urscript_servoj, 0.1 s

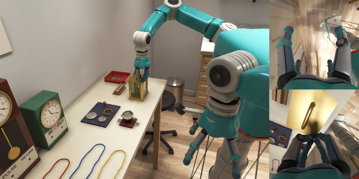R joints 105 60 -105 105 -72 68 95, 454 -228 142, 1 0 -100, -79 61 0, 5, tips 0 -10 123, 9 0 122, 0 9 122, -10 0 123. L joints 82 98 -61 135 -67 91 -9, 299 340 234, 0 0 -100, 40 -91 0, 126, tips 0 73 123, 73 0 123, 0 -73 123, -73 0 123. Torso joints 505. Base. Camera 473 663 604, 2 -86 -51, -100 -1 -3
servoj([1.8305, 1.0483, -1.8283, 1.8272, -1.2604, 1.1825, 1.6623]) # right
rq_move(245) # right
set_thumb([0.000, -0.010, 0.123]) # right
set_index([0.009, 0.000, 0.122]) # right
set_middle([0.000, 0.009, 0.122]) # right
set_ring([-0.010, 0.000, 0.123]) # right
servoj([1.4228, 1.7104, -1.0589, 2.3504, -1.1625, 1.5904, -0.1616]) # left
rq_move(0) # left
set_thumb([0.000, 0.073, 0.123]) # left
set_index([0.073, 0.000, 0.123]) # left
set_middle([0.000, -0.073, 0.123]) # left
set_ring([-0.073, 0.000, 0.123]) # left
set_torso([0.505])
set_base([0.000, 0.000, 0.0000])

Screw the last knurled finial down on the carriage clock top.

servoj([1.8589, 1.0303, -1.8691, 1.8188, -1.2398, 1.1591, 2.1801]) # right
rq_move(255) # right
set_thumb([0.000, 0.001, 0.117]) # right
set_index([-0.006, 0.002, 0.113]) # right
set_middle([0.002, -0.006, 0.113]) # right
set_ring([0.005, 0.002, 0.114]) # right
servoj([1.4215, 1.7102, -1.0597, 2.3481, -1.1633, 1.5900, -0.1641]) # left
set_base([0.000, 0.000, 0.0004])
